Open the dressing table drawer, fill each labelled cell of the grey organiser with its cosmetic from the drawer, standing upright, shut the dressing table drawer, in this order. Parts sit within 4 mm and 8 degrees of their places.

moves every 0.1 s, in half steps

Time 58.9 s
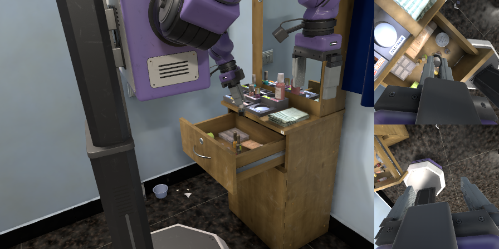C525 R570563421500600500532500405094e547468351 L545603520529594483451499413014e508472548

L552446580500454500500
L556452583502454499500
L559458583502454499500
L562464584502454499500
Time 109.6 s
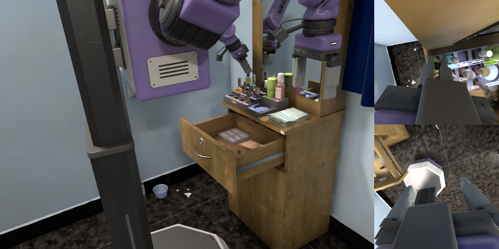C525 R570563421500600500532500405094e547468351 L566597596547588506512500401014e484489572

hold
hold
L500500500
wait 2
L500502500
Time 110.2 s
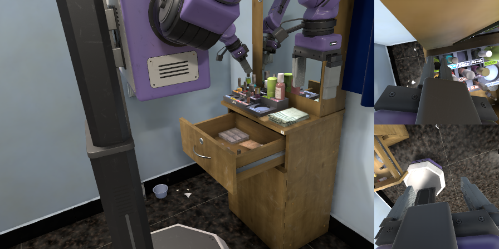C525 R570563421500600500532500405094e547468351 L566596596547588506512500401014e484489572

L500506500
L500512500
L500514500
L500514500
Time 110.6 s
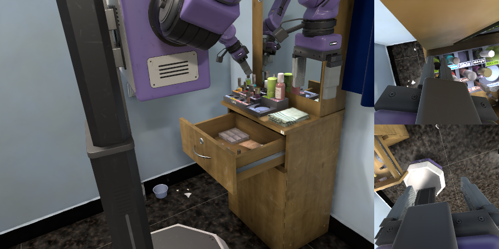C525 R570563421500600500532500405094e547468351 L566599596546588506512500401014e485490573

L500512500
L500512500
L499512498
L499514498
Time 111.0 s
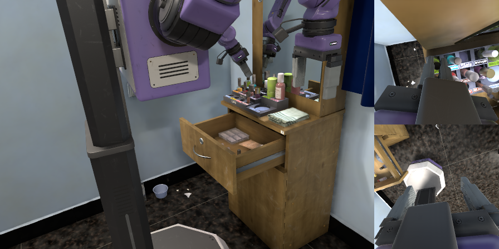C525 R570563421500600500532500405094e547468351 L566601596547588506512500401014e485492573

L500514500500500500510
hold
hold
hold
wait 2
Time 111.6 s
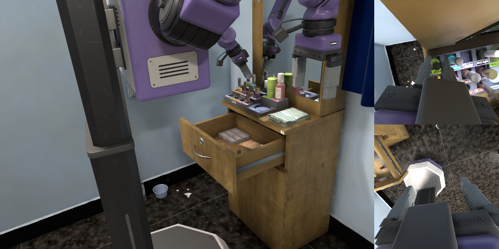C525 R570563421500600500532500405094e547468351 L566602596546588506512500401024e486493573

L499476498
L497450495
L489422483498500501500
L477418468498500504503
